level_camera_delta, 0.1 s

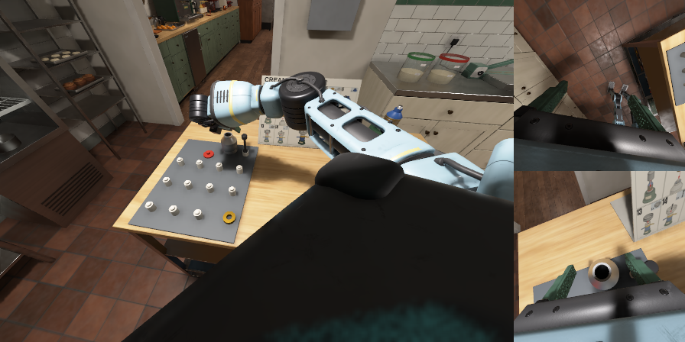R -124 417 622, 22 74 64, 95 -1 -32, 90. L -569 220 -39, 0 100 0, 77 0 64, 110. Base. Head -40 48. Camera 1380, 0 74 67, 100 0 0

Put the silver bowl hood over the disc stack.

R499514500500500500500 L501499500
